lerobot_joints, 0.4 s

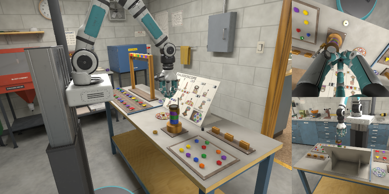R joints 1 18 125 1 37 -68, 480 -6 218, 0 1 -100, 40 92 1, 11, tips 0 -12 146, 12 -4 146, 8 12 146, -8 11 146, -12 -4 146. Torso joints 806. Base. Camera 121 -896 535, 23 92 -32, 96 -26 -6
{"j1.pos": 1.2, "j2.pos": 18.3, "j3.pos": 125.2, "j4.pos": 0.7, "j5.pos": 36.6, "j6.pos": -68.0, "grip.pos": 7, "thumb_x.pos": 0.0, "thumb_y.pos": -12.0, "thumb_z.pos": 145.8, "index_x.pos": 12.0, "index_y.pos": -4.0, "index_z.pos": 146.0, "middle_x.pos": 8.3, "middle_y.pos": 11.7, "middle_z.pos": 145.8, "ring_x.pos": -8.3, "ring_y.pos": 11.3, "ring_z.pos": 146.0, "little_x.pos": -12.3, "little_y.pos": -4.1, "little_z.pos": 145.6, "t1.pos": 806.5, "forward.pos": 0.0, "left.pos": 0.0, "turn_left.pos": 0.0}

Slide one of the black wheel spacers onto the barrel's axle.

{"j1.pos": 7.4, "j2.pos": 18.9, "j3.pos": 116.4, "j4.pos": 0.2, "j5.pos": 44.8, "j6.pos": -73.8, "grip.pos": 0, "thumb_x.pos": 0.0, "thumb_y.pos": -4.9, "thumb_z.pos": 141.7, "index_x.pos": 0.3, "index_y.pos": -1.7, "index_z.pos": 139.1, "middle_x.pos": 0.7, "middle_y.pos": 3.4, "middle_z.pos": 139.8, "ring_x.pos": -1.8, "ring_y.pos": 1.9, "ring_z.pos": 139.7, "little_x.pos": -1.9, "little_y.pos": 0.6, "little_z.pos": 139.0, "t1.pos": 806.4, "forward.pos": 0.0, "left.pos": 0.0, "turn_left.pos": 0.0}
